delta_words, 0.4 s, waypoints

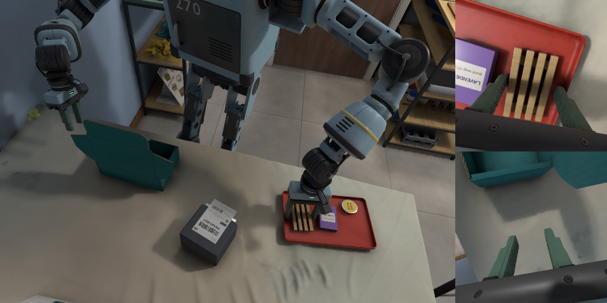R -436 733 695, 6 96 -27, -25 -25 -93, 40. L 277 835 455, -2 99 -16, -100 -2 3, 71. Base. Camera 863, 5 77 64, 100 -7 0

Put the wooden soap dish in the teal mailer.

R right 0 L down 3 B500500500
